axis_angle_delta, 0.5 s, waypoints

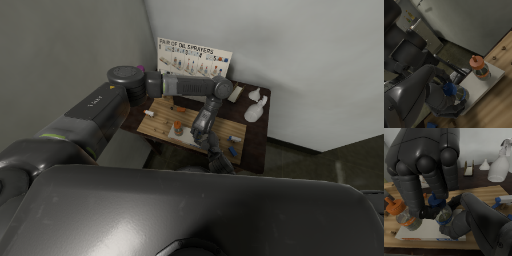R 308 -18 810, 37 64 -67, 87 -49 0, 39, tips 15 18 125, 23 73 126, 7 72 125, -10 42 56, -22 41 51. L 311 -12 884, -1 1 -100, 87 -49 -1, 30, tips 16 -24 124, 24 -69 125, 7 -69 125, -10 -43 56, -21 -42 51. Base. Head 4 64. Camera 55 2 1427, 44 3 -90, 6 -100 0

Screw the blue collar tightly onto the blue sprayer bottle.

right position: 0.0 0.0 0.0; rotation: -0.16 0.34 0.93 0.1; gripper: 2.5; thumb: 0.3 4.2 -1.5; index: -0.3 -2.4 -0.7; middle: -0.1 -2.2 -0.9; ring: 0.0 0.0 0.0; little: 0.1 -0.1 0.1
left position: 0.0 0.0 -0.2; rotation: -0.26 0.23 -0.94 0.4; gripper: 3.9; thumb: 0.0 0.5 0.0; index: -0.1 -0.5 0.0; middle: 0.0 -0.5 0.0; ring: 0.0 0.0 0.0; little: 0.0 0.0 0.0
base: 0.0 0.0 0.0
